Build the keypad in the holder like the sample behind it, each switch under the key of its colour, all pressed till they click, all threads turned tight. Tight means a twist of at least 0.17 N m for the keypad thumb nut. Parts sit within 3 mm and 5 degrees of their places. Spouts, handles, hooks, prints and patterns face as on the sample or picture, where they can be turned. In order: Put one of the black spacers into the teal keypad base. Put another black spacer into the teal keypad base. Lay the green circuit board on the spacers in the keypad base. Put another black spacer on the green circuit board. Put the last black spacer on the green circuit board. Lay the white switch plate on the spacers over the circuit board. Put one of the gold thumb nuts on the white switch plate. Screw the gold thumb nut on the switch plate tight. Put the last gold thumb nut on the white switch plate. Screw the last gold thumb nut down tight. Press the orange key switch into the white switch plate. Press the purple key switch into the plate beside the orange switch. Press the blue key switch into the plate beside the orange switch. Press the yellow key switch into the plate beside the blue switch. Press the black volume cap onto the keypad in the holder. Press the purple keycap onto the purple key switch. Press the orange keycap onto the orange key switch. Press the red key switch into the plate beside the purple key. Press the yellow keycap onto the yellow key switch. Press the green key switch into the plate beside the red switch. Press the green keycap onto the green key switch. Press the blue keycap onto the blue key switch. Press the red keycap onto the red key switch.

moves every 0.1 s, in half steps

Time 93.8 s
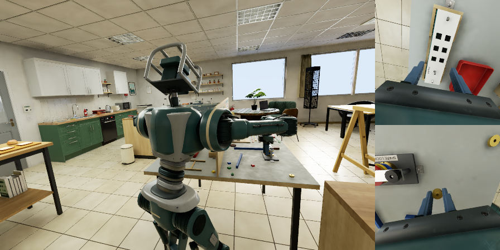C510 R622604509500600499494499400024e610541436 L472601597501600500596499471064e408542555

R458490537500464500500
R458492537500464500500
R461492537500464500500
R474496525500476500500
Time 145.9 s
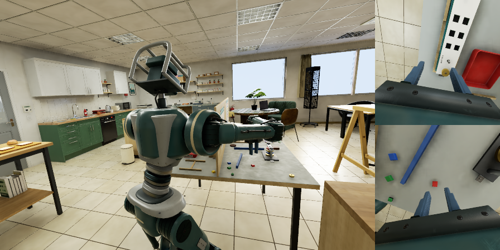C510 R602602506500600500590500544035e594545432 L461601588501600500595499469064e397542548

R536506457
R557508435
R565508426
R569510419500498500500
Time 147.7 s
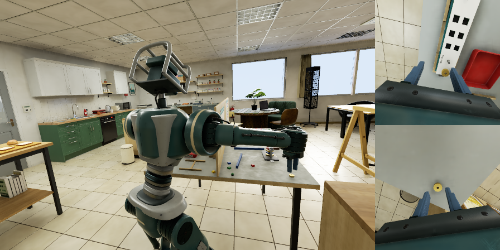C510 R639613463500600499589500545039e597547402 L461601589501600500595499469064e397542548

R500536503
R500544503
R501536501
R500524500
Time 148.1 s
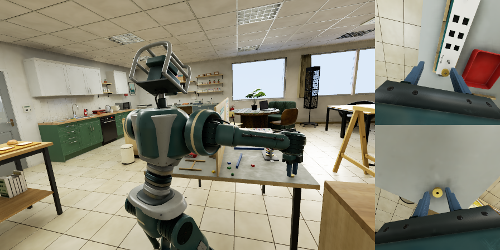C510 R639620464500600499589500545039e597550404 L461601589501600500595499469064e397542548

hold
hold
hold
R500498500500500500462 L500500500500500500466
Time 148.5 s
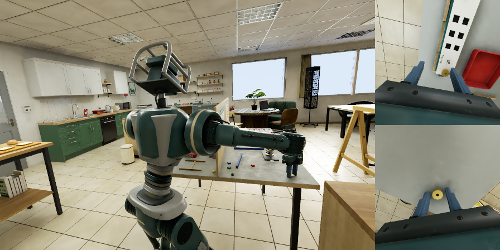C510 R639622464500600499589500545039e597551404 L461601589501600500595499469064e397542548

hold
hold
hold
hold
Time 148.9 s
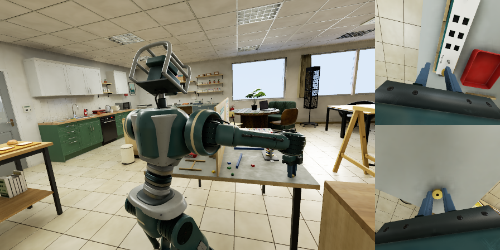C510 R639621464500600499589500545023e597551404 L461601589501600500595499469032e397542548

hold
R500486500500498500500 L492498488500496500500
R497462500500496500500 L480496468500492500500
R484438499500492500500 L465494446500486500500
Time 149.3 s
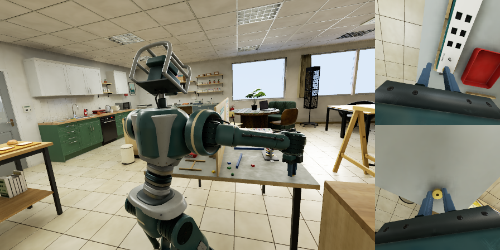C510 R639618464500600499588500547023e597549403 L459600586501600500596499472030e394542547

R462426497500486500500 L453494430500480500500
R436434493499482501500 L447492419500476500500
R413456491499480501500 L444490413499474499500
R400476490500480500500e495482455 L442490412499476499500
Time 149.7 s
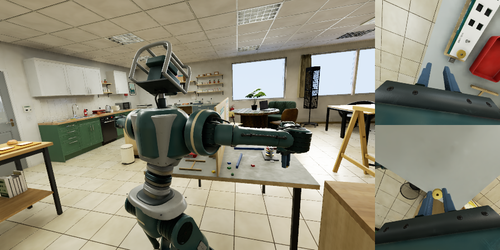C510 R627605463500600499582500557023e597545395 L448599570501600501599499488030e380539537

R393484492500482500500 L442492412497476500500
R393488492500482503500 L444492413497476500500
R395490490500482503500 L445492415499476501500
R393490489499480501500 L450492421500478500500
